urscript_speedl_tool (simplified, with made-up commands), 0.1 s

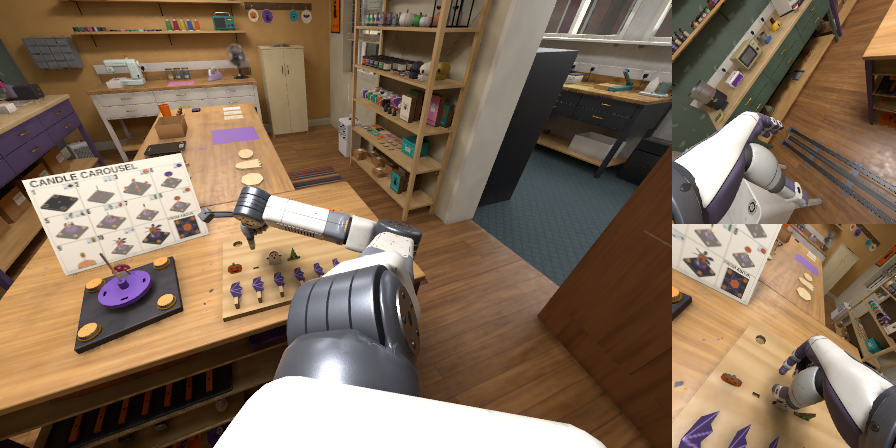R -248 514 590, -9 100 1, -29 -4 96, 7, tips 15 31 125, 16 63 126, 6 43 74, -10 41 66, -21 39 59. L -549 330 -313, 0 100 0, 99 0 -16, 96, tips 15 12 123, 21 -106 124, 4 -106 125, -13 -107 122, -28 -104 102. Base. Head -81 37. Camera 631, 0 61 80, 100 0 0

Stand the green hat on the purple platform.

right: speedl(in_tool([-0.244, -0.017, 0.055, -0.02, -0.18, 0.09]), a=5)
right: rq_move(236)
right: set_thumb([0.000, 0.000, 0.000])
right: set_index([0.000, 0.000, 0.000])
right: set_middle([0.000, 0.000, 0.000])
right: set_ring([0.000, 0.000, 0.000])
right: set_little([0.000, 0.000, 0.000])
left: speedl(in_tool([0.000, 0.000, 0.000, 0.00, 0.00, 0.00]), a=5)
left: rq_move(0)
left: set_thumb([0.000, 0.000, 0.000])
left: set_index([0.000, 0.000, 0.000])
left: set_middle([0.000, 0.000, 0.000])
left: set_ring([0.000, 0.000, 0.000])
left: set_little([0.000, 0.000, 0.000])
set_base([0.000, 0.000, 0.00])
set_head([0.00, 0.00])
